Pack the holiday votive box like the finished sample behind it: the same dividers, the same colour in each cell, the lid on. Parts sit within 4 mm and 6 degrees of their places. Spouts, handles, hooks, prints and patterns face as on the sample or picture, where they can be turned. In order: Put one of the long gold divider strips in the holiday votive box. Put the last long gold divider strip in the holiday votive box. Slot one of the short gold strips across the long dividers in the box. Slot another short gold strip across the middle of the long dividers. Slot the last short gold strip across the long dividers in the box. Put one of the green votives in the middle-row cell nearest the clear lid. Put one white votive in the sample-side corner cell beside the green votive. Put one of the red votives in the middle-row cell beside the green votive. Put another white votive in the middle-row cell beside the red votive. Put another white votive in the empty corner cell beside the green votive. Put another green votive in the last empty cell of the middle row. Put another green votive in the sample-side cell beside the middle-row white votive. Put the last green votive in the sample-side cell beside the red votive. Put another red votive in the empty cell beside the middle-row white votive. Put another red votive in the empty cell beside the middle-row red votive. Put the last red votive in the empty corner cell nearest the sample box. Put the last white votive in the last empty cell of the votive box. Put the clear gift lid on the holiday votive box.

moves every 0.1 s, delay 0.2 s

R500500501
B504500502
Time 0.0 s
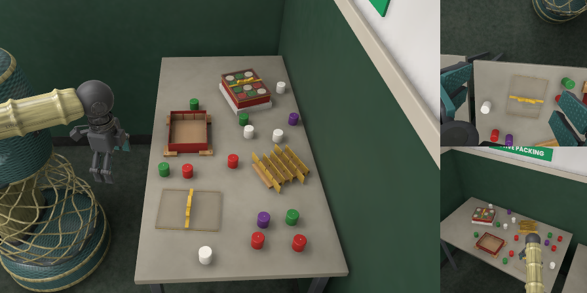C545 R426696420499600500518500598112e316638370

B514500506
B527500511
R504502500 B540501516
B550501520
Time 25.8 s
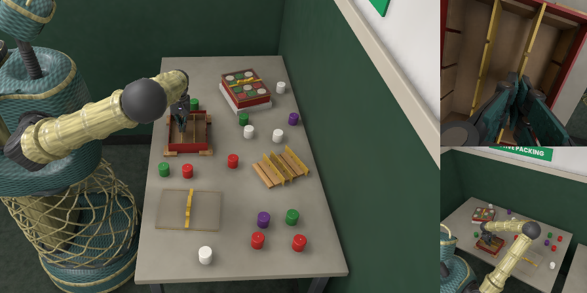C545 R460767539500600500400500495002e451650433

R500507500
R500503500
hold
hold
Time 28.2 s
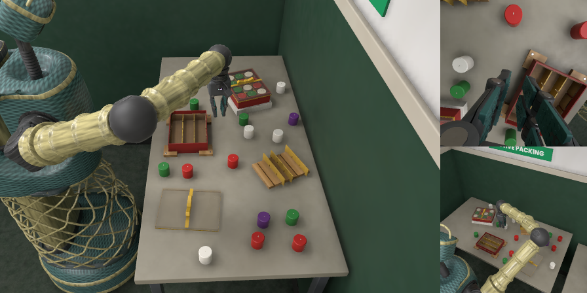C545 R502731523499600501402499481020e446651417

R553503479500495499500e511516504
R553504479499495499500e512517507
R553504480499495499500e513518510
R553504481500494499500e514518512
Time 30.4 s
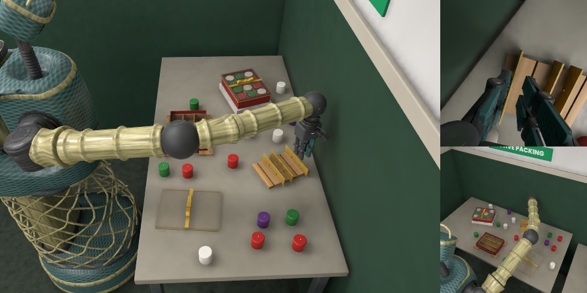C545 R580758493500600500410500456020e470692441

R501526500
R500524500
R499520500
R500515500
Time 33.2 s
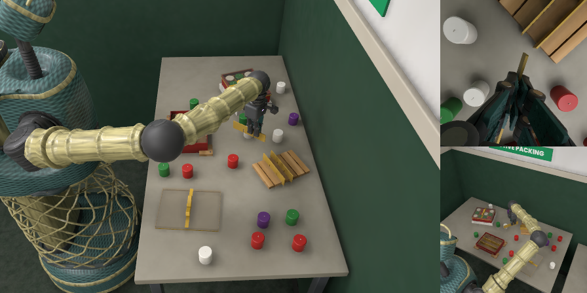C545 R532753519501600500444500417002e461675423

R453498527500485501500e498494503
R453498526500486501500e500495506
R454498526500486501500
R455498526500486501500
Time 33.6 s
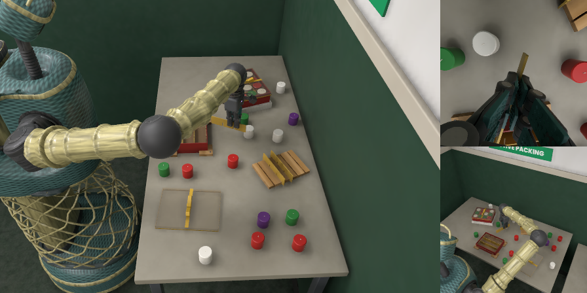C545 R512752530501600500463500407002e460671423

R454499526500486501500e501495512
R454500527500486501500e503498513
R455502526500486501500e503497515
R458504524500487501500e504499516
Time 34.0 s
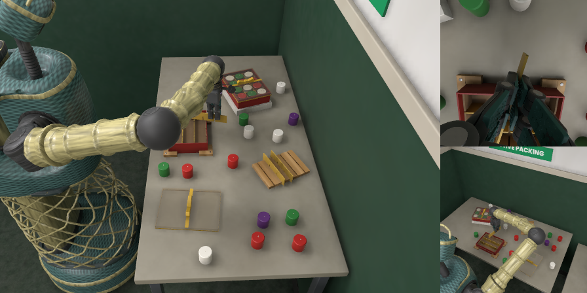C545 R492751541501600500483500401002e459668427

R467508519500490501500
R480511512500493501500
R491511505
R497508501
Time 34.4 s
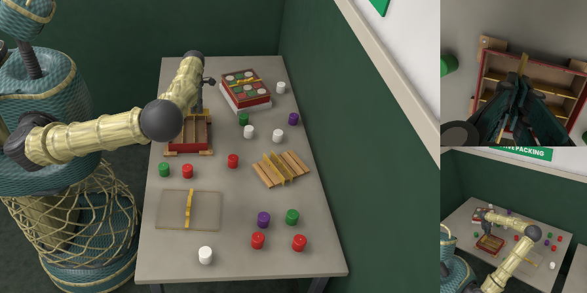C545 R474753551501600500501500400002e461667434

R499504500
hold
hold
hold
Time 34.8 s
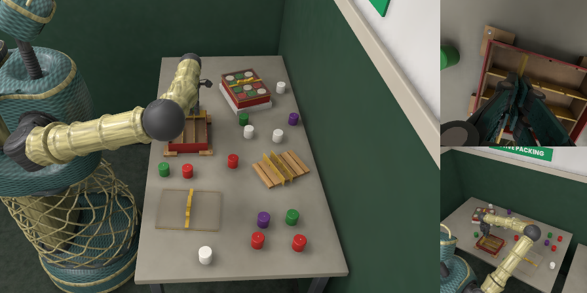C545 R472756552500600500504500400002e462668436

R500500500
R500501500
R499502499
R499503500
R500504500
R500504500
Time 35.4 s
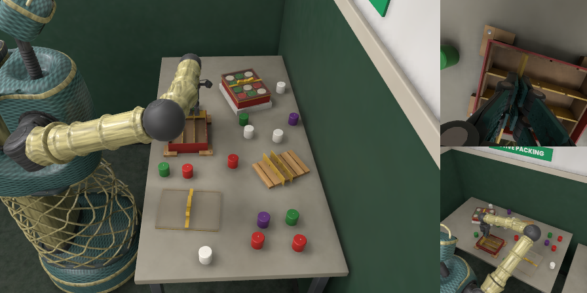C545 R472757552500600500504500400002e462668436

R500505500
R500505500
R500505500
R500505500
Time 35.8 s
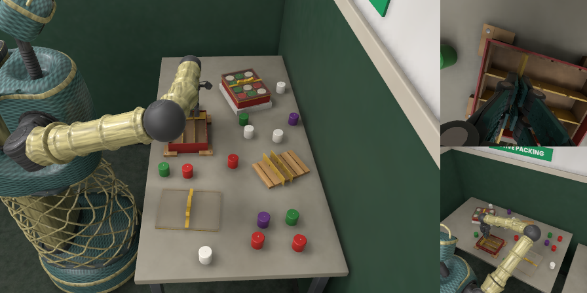C545 R472759552500600500504500400002e462669436

R500505500
R500505500
R500505500e502506499
R500504501
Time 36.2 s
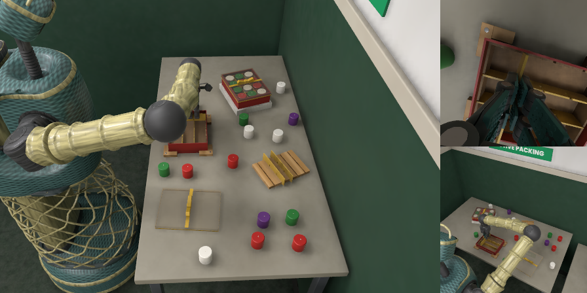C545 R472761552500600500504500400002e462670436

R500499500
Re498494500
hold
hold
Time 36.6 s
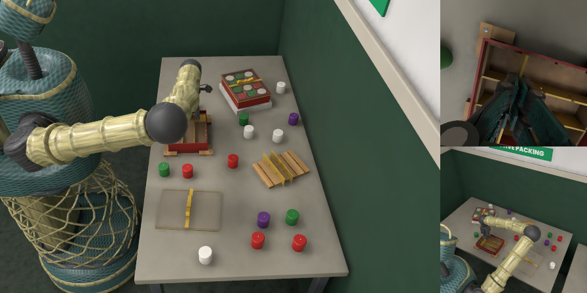C545 R472762552500600500504500400002e463671436

hold
hold
R500500501500499500500
hold
R500500500500499500500
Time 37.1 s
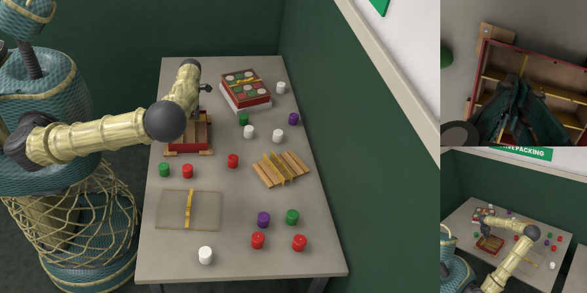C545 R472762552500600500504500400002e462670436

hold
R500501500
R500502500
R500502500500501500500
hold
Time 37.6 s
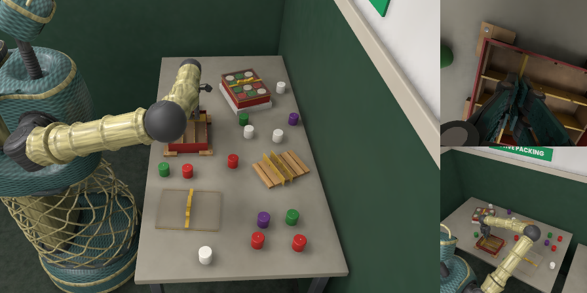C545 R472762552500600500506500400002e463670436

hold
R500507501
R500514501
R500518500
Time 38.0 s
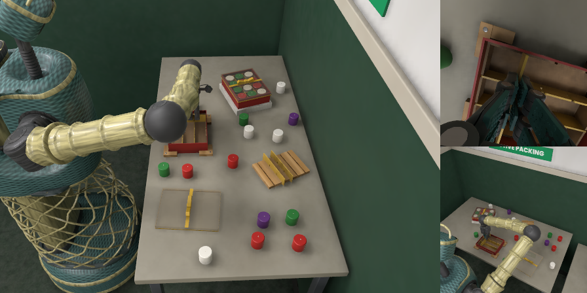C545 R472763552500600500505500400002e463670436

R500517500e504510501
R499514500
R500509500
hold
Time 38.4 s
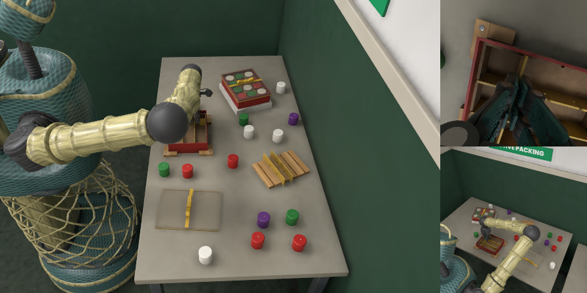C545 R472769552499600500505500400002e464673437

R499502500
hold
hold
R500501501500500500514
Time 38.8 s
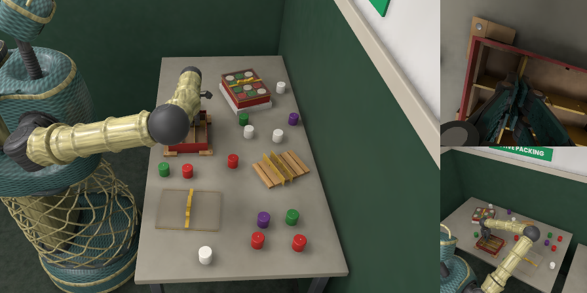C545 R472771552500600500505500400002e464674438

hold
hold
hold
R500497500
